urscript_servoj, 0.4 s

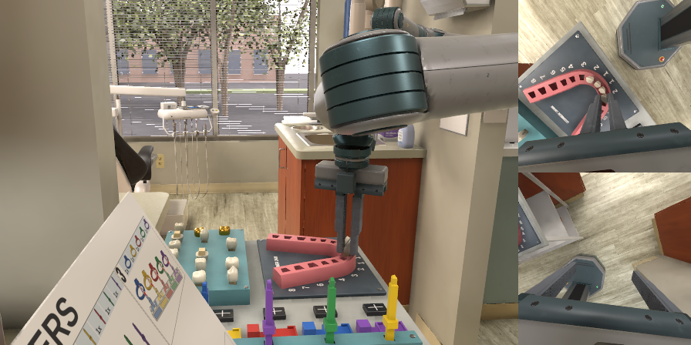R joints 99 47 -82 125 -76 98 -101, 476 -213 228, 0 0 -100, 0 -100 0, 128. L joints 87 55 -104 132 77 -79 -10, 439 255 23, 0 0 -100, -100 -1 0, 15. Torso joints 751. Base. Camera 246 1055 374, 42 -87 -24, -90 -44 0
servoj([1.7363, 0.8285, -1.4345, 2.1850, -1.3301, 1.7145, -1.7602]) # right
rq_move(0) # right
servoj([1.5190, 0.9592, -1.8168, 2.3122, 1.3494, -1.3784, -0.1802]) # left
rq_move(226) # left
set_torso([0.751])
set_base([0.000, 0.000, 0.0000])

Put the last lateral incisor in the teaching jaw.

servoj([1.5074, 0.9594, -1.8216, 2.3088, 1.3349, -1.3715, -0.1807]) # left
rq_move(237) # left
set_base([0.000, 0.000, -0.0005])
